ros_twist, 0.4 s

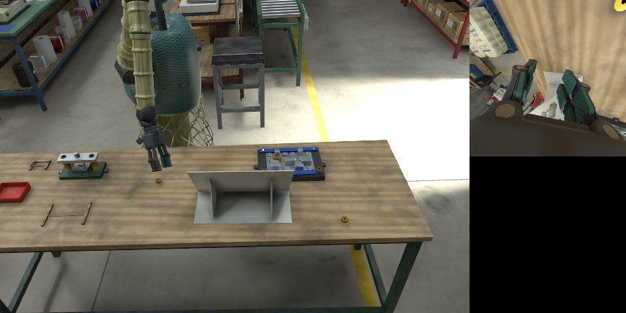R 638 -361 193, 53 -12 -84, -34 88 -34, 50. Base. Camera 1887 -757 1276, -65 40 -64, 56 82 -5

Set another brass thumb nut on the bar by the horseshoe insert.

twist: {linear: {x: 0.003, y: 0.005, z: 0.001}, angular: {x: 0.00, y: 0.00, z: 0.00}}
gripper: {position: 0.050}
cmd_vel: {linear: {x: 0.000, y: 0.000}, angular: {z: -0.171}}
